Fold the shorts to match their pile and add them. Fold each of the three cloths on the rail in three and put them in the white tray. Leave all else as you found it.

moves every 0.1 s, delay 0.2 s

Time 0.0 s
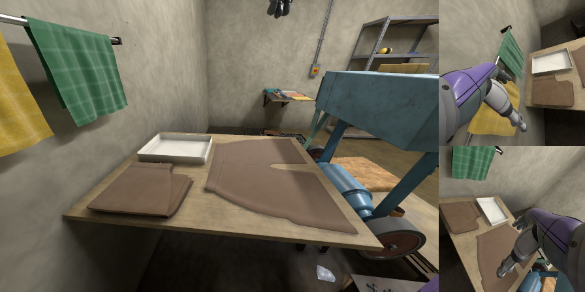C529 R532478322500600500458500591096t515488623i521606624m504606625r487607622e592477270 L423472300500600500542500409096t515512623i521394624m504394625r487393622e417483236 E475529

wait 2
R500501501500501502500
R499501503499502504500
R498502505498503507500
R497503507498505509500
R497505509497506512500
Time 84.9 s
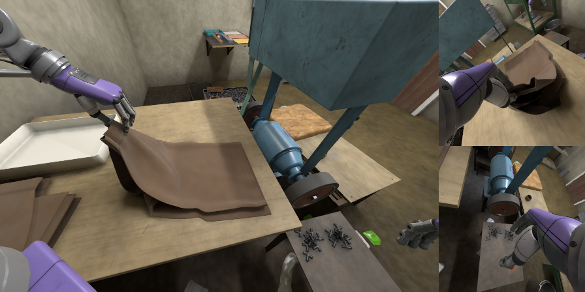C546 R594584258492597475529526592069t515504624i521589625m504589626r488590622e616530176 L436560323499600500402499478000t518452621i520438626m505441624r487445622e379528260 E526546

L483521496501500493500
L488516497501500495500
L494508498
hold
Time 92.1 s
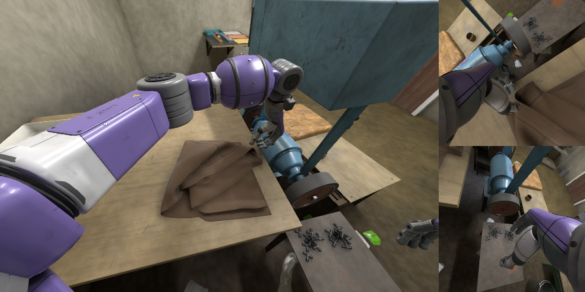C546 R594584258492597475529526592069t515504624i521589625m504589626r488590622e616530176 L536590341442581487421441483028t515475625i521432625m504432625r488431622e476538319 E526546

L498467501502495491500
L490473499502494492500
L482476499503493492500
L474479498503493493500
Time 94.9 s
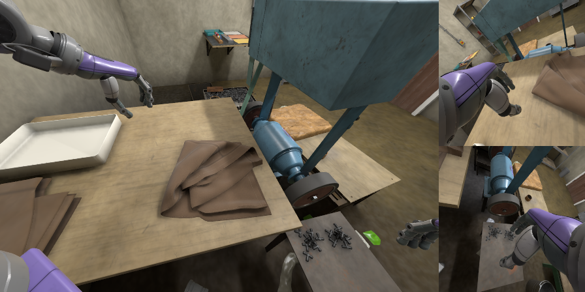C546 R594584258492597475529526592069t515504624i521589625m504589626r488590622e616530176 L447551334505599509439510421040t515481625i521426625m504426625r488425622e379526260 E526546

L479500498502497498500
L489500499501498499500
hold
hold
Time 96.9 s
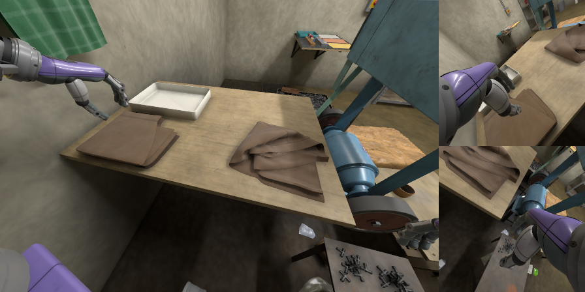C546 R594584258492597475529526592069t515504624i521589625m504589626r488590622e616530176 L434551332509599514447516417040t515481625i521426625m504426625r488425622e377527246 E526546

B495498511
hold
hold
hold
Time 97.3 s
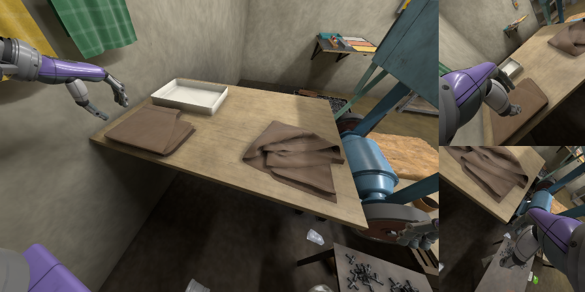C545 R594584258492597475529526592069t515504624i521589625m504589626r488590622e616530177 L434551332509599514447517417040t515481625i521426625m504426625r487425622e377527246 E526546

hold
hold
hold
E498499
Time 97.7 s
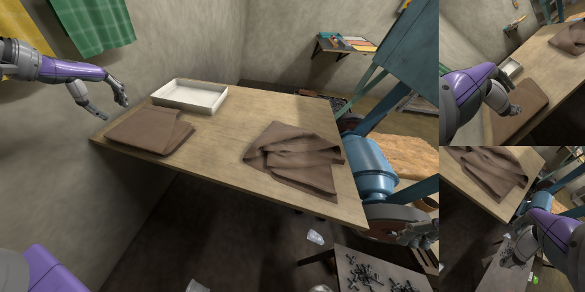C546 R594584258492597475529526592069t515504624i521589625m504589626r488590622e616530176 L434551332509599514447516417040t515481625i521426625m504426625r488425622e377527246 E526546

E482494
E453484
E424475
E410470
E417472
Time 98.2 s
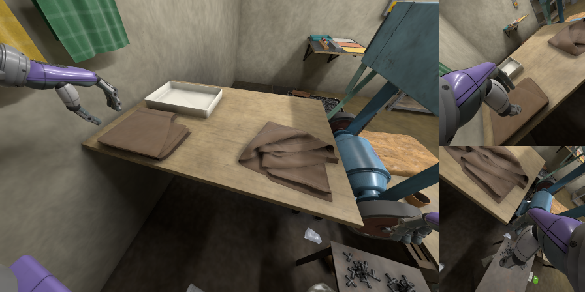C544 R592585264494597475523526594069t515504624i521589625m504589626r488590622e619530184 L427551327508599514452516414040t515481625i521426625m504426625r487425622e376527237 E522544

E444481
hold
hold
hold
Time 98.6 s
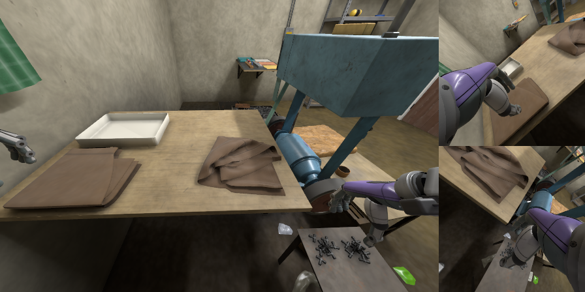C538 R575587291503597474490526596069t515504624i521589625m504589626r488590622e628533225 L399554295503599516484516403040t515481625i521426625m504426625r488425622e381530194 E502538

hold
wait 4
R502500500500501500500
R504500501501502500500
R506500502501503500500
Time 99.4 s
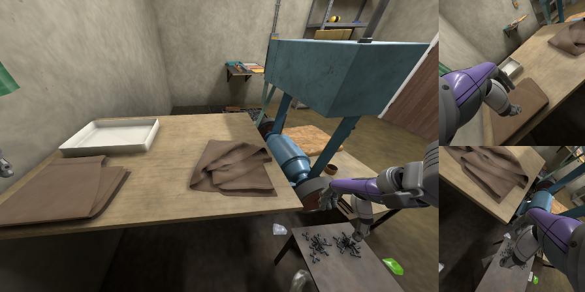C537 R573587294504597474486526596069t515504624i521589625m504589626r488590622e628533229 L396554291502599516488516402040t515481625i521426625m504426625r488425622e382530189 E500537

R507499502501503500500
R508499502501504500500
R509500503502505500500
R511500503502506501500
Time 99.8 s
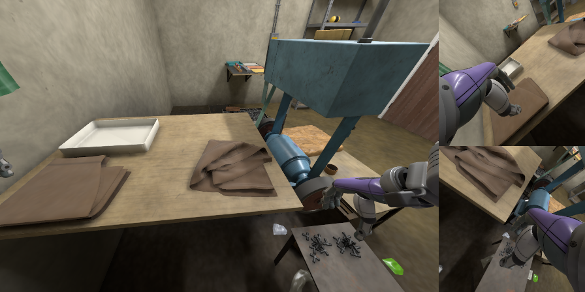C537 R575587294503597475490525596069t515504624i521589625m504589626r488590622e628534228 L396554291502599516488516402040t515481625i521426625m504426625r488425622e382530189 E500537

R512500504503506501500e500510490 Le499500500
R511501504503507501500e499513491
R510502504503507502500e498514492
R509503505503507503500e499513491
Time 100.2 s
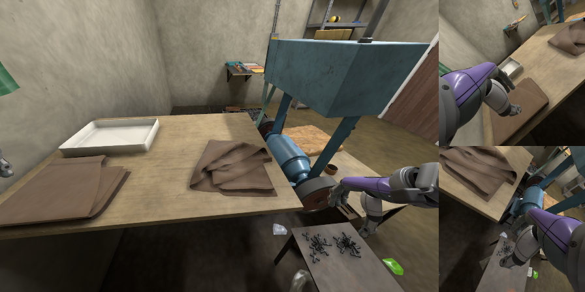C537 R580587296500598478497522598069t515504624i521589625m504589626r488590622e628536224 L396554291502599516488516402040t515481625i521426625m504426625r488425622e382530189 E500537

R507503506503507504500e498515494
R505504507503507504500e498519495
R502504508503506504500e497522498
R499505510503505505500e496525500
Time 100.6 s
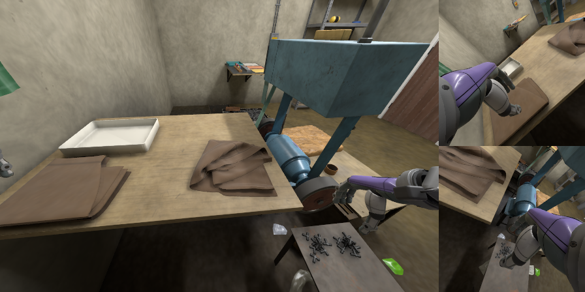C537 R583588298494598483507518598069t515504624i521589625m504589626r488590622e628542221 L396554291502599516488516402040t515481625i521426625m504426625r488425622e382530189 E500537

R496506512503504506500e495525503
R492506514504504506500e494523507
R487505515504503506500e492526511
R482503517504501506500e491526515
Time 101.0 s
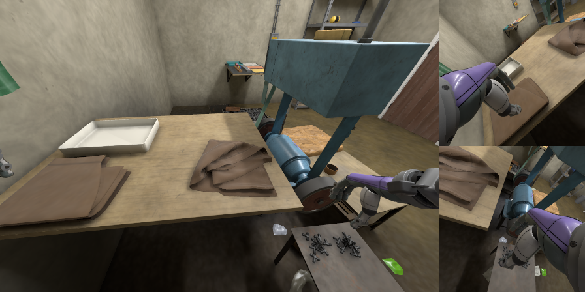C537 R583590303485598488513514598069t515504624i521589625m504589626r488590622e626552221 L396554291502599516488516402040t515481625i521426625m504426625r488425622e382530189 E500537

R477502520504500506500e490524520
R474500521505499505500e490521522
R470497522505497505500
R468494522505496504500e488515529
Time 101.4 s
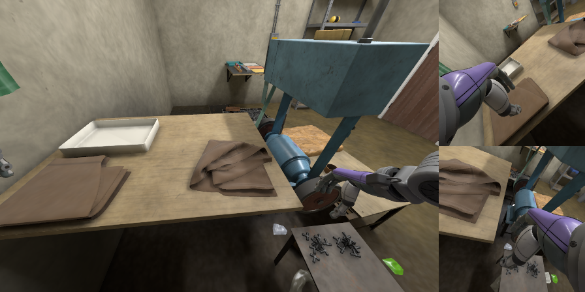C537 R575592310476597493515510598069t515504624i521589625m504589626r488590622e623562228 L396554291502599516488516402040t515481625i521426625m504426625r488425622e382530189 E500537

R465492523505495503500e487511532
R463490522505494502500e486507534
R461487521506493501500e486503535
R461485520506493500500e486499536
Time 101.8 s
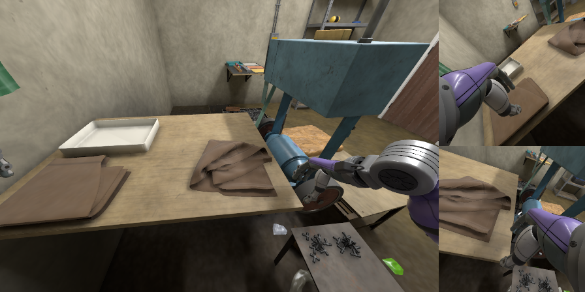C537 R561590320471596498509504600069t515504624i521589625m504589626r488590622e617569240 L396554291502599516488516402040t515481625i521426625m504426625r488425622e382530189 E500537

R462484517506493499500e486495534
R463483516507492498500e485491534
R465483514507493496500e486488532
R466482512507493495500e487485531
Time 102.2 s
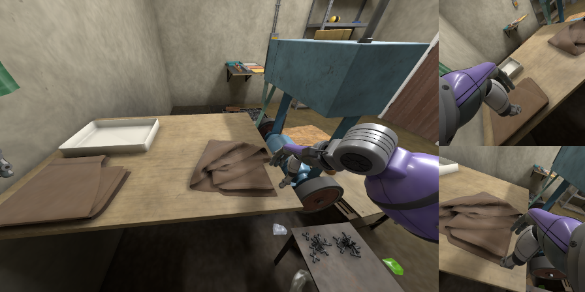C537 R544584329471596503498496600069t515504624i521589625m504589626r488590622e611568256 L396554291502599516488516402040t515481625i521426625m504426625r488425622e382530189 E500537

R469482510507493495500e487483528
R473483509507494495500e487483525
R476484507506495495500e488482522
R479486506506495494500e490481519
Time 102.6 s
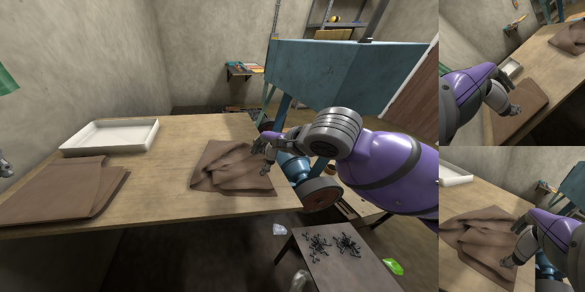C537 R530576334478597510487487598069t515504624i521589625m504589626r488590622e605562269 L396554291502599516488516402040t515481625i521426625m504426625r487425622e383530189 E500537

R481487505506496494500e490481517
R484488505505497495500e491483515
R487490504505497495500e492485512
R489491503505497495500e495486509
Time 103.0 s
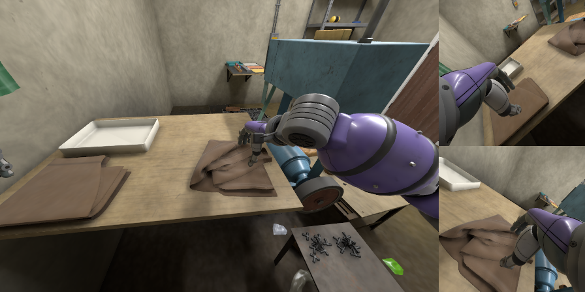C537 R521570337485597517478480595069t515504624i521589625m504589626r488590622e600554278 L396554291502599516488516402040t515481625i521426625m504426625r488425622e382530189 E500537

R492493502504498496500e495488507
R494495502502499498500e496491505
R496496501501499499500e498494503
R498498500501499499500
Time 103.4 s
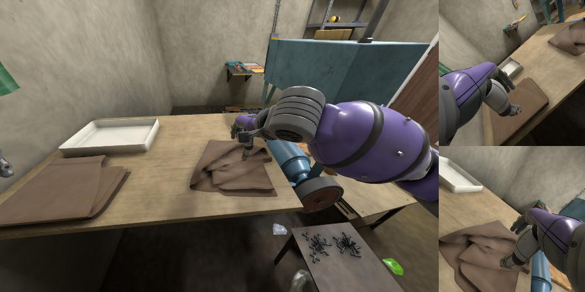C537 R516566339491597524473475593069t515504624i521589625m504589626r488590622e597548282 L396554291502599516488516402040t515481625i521426625m504426625r488425622e382530189 E500537

hold
hold
R497505500503500501500t500502500i500499500m500499500r500499500
R492510498506501502500t500508500i500494500m500493500r500493500
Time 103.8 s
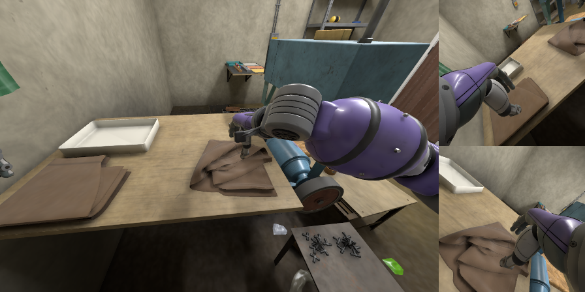C537 R515565339492597525472474592069t515504624i521589625m504589626r488590622e596547283 L396554291502599516488516402040t515481625i521426625m504426625r488425622e382530189 E500537

R487516496510500503500t500513500i500488500m500488500r500488500
R484521495513500504500t500512500i500488500m500488500r500488500
R482524494515500504500t500511500i500488500m500488500r500488500
R480526493516500505500t500502500i500498500m500498500r500494500
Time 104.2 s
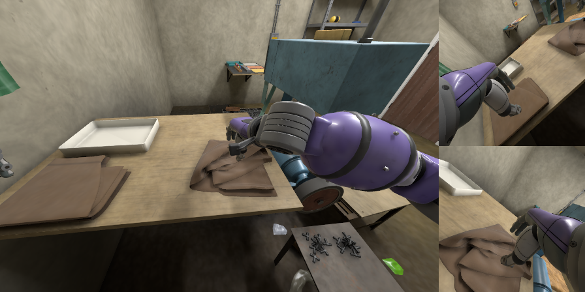C537 R512569339490594533473466590056t515511624i521583626m504582626r488583622e595551283 L396554291502599516488516402040t515481625i521426625m504426625r487425622e383530189 E500537

R481526493516500505500t501512498i500493499m500496499r500495500e491532491
R482527493516500505500t500501500i500497500m500497500e490532490
R482527493515500505500i500499500m500499500e489532488
R484525494514500504500t500508499i500494499m500496499e488530487
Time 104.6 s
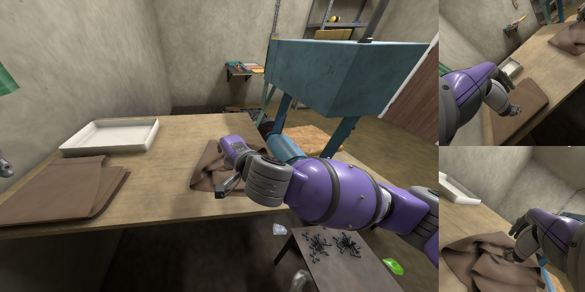C537 R504579337484583553476445580037t515521624i521573625m504574625r488573622e592564279 L396554291502599516488516402040t515481625i521426625m504426625r488425622e383530189 E500537

R487520495512500503500t500501500i500499500m500499500e490524489
R491515496509500502500t500505499i500497499m500497499
R495509497t500495501i500503501m500501501
R498503499502500501500
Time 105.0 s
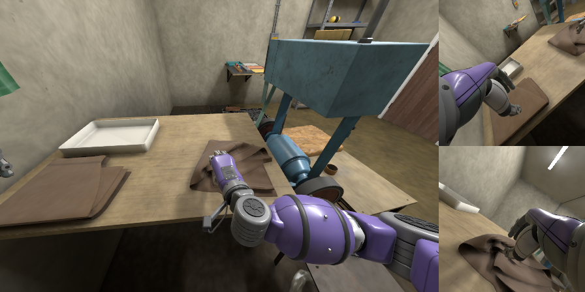C537 R497589335480570568480429567025t515528623i521567625m504570625r488571622e588576275 L396554291502599516488516402040t515481625i521426625m504426625r488425622e382530189 E500537

hold
hold
hold
hold
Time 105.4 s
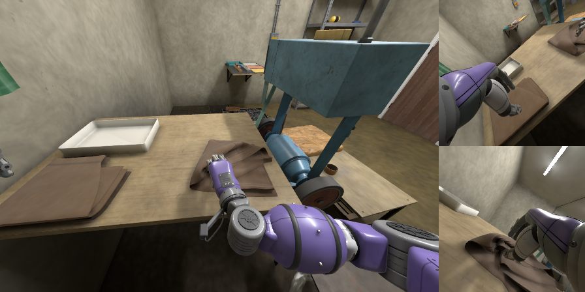C537 R496591334479567571481425564032t515523624i521570626m504570626r488571622e586579273 L396554291502599516488516402040t515481625i521426625m504426625r488425622e382530189 E500537

R501499501
hold
R501500501
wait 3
R498501501497502499500t500501500i500499500m500499500r500499500
R497503501495505499500
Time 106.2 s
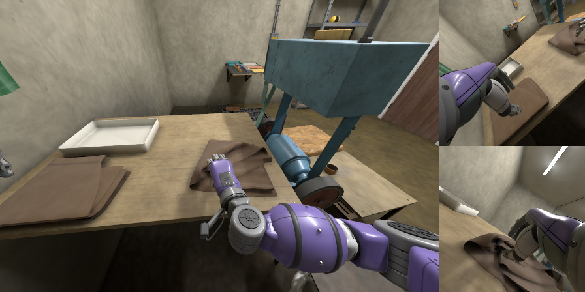C537 R496591334479567571481425564032t515523624i521570626m504570626r488571622e587579273 L396554291502599516488516402040t515481625i521426625m504426625r488425622e382530189 E500537

R495504502493507499500
R494506503491509499500
R493506505489511498500
R494507507489511498500e473501512
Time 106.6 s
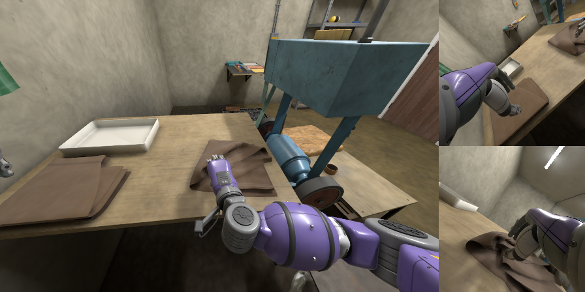C537 R495592335484572568485430570030t515524624i521569626m504569626r488570622e583580275 L396554291502599516488516402040t515481625i521426625m504426625r488425622e382530189 E500537

R496507509491509498500
R498508510494507498500
R498507512497504499500
R498506515499501500500
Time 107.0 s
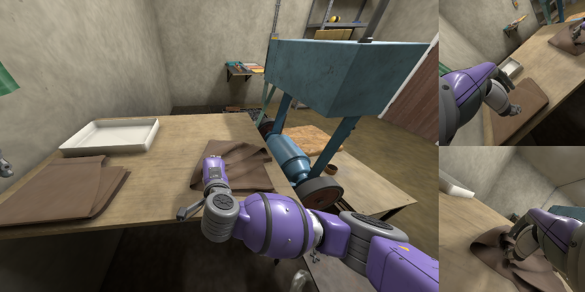C537 R493596337495581558494442581030t515524624i521569626m504569626r488570622e572581279 L396554291502599516488516402040t515481625i521426625m504426625r487425622e383530189 E500537

R498503515
R499501515
R499500512
R500500509
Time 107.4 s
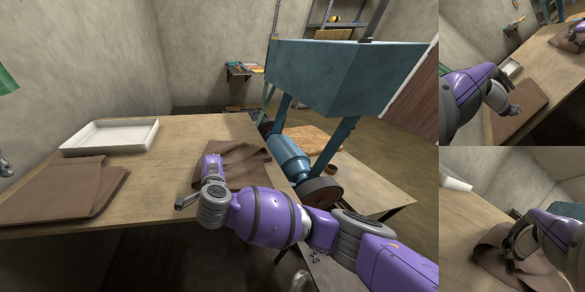C537 R493598343498583556496444583030t515524624i521569626m504569626r488570622e569581280 L396554291502599516488516402040t515481625i521426625m504426625r488425622e382530189 E500537

hold
hold
R500500500
hold
